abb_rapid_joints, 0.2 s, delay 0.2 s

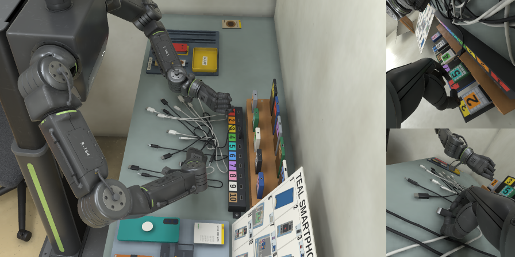R joints 41 45 -78 93 117 -42 -65, 378 -62 10, -24 33 -91, 17 94 30, 11, tips 15 23 90, 14 56 92, 5 36 62, -8 34 55, -18 33 50. L joints 25 49 -71 112 -59 -39 21, 509 135 105, 96 23 -14, -23 97 0, 13, tips 14 -22 90, 14 -57 92, 5 -37 62, -8 -34 55, -18 -33 50. Torso joints 795. Base. Camera 492 -991 1109, -7 70 -71, 99 11 0
T_ROB_R: MoveAbsJ [41.1,44.7,-78.3,92.8,116.7,-41.6,-64.9], vmax, fine, tool0;
T_ROB_R: g_MoveTo 11.0;
T_ROB_R: Set_thumb [14.9,22.7,90.2];
T_ROB_R: Set_index [14.5,56.3,92.0];
T_ROB_R: Set_middle [4.6,36.3,62.2];
T_ROB_R: Set_ring [-8.3,34.3,55.3];
T_ROB_R: Set_little [-18.0,33.0,49.9];
T_ROB_L: MoveAbsJ [24.7,49.1,-70.7,112.0,-58.6,-38.7,20.5], vmax, fine, tool0;
T_ROB_L: g_MoveTo 12.8;
T_ROB_L: Set_thumb [14.1,-21.7,90.5];
T_ROB_L: Set_index [14.2,-57.4,91.5];
T_ROB_L: Set_middle [5.4,-36.8,62.5];
T_ROB_L: Set_ring [-8.5,-33.7,55.4];
T_ROB_L: Set_little [-18.1,-32.5,50.4];
Set_torso [794.9];
Set_base [0.0,0.0,0.0];

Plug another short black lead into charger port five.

T_ROB_R: MoveAbsJ [40.2,43.9,-78.0,91.2,117.0,-41.7,-66.3], vmax, fine, tool0;
T_ROB_R: g_MoveTo 10.8;
T_ROB_R: Set_thumb [13.9,22.7,90.2];
T_ROB_R: Set_index [14.4,56.3,92.0];
T_ROB_R: Set_middle [4.5,36.4,62.4];
T_ROB_R: Set_ring [-8.4,34.2,55.6];
T_ROB_R: Set_little [-17.9,33.0,50.0];
T_ROB_L: MoveAbsJ [24.7,49.0,-70.7,111.9,-58.5,-38.6,20.5], vmax, fine, tool0;
T_ROB_L: g_MoveTo 13.4;
T_ROB_L: Set_thumb [14.0,-21.6,90.5];
T_ROB_L: Set_index [13.5,-57.8,91.4];
T_ROB_L: Set_middle [5.4,-36.9,62.6];
T_ROB_L: Set_ring [-8.5,-33.7,55.3];
T_ROB_L: Set_little [-17.8,-32.5,50.5];
Set_base [-0.1,-0.2,0.0];
